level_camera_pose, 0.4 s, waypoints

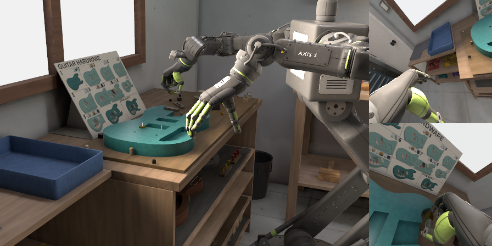R -43 368 1596, 0 100 0, -74 0 67, 7, tips 18 31 106, 18 62 108, 7 45 64, -10 42 57, -22 41 52. L 78 312 971, 1 100 -1, 99 0 14, 96, tips 15 12 123, 21 -106 124, 4 -106 125, -13 -107 122, -28 -104 102. Base. Camera 496, 0 29 96, 100 -1 0
R489592649500600500426500567007t500500500i500500500m500500500r500500500l500500500 L520578493501600499599500514096t500500500i500500500m500500500r500500500l500500500 B500500500

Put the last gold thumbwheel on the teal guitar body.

R484592610500600499413501549000t499503498i500495497l501499501
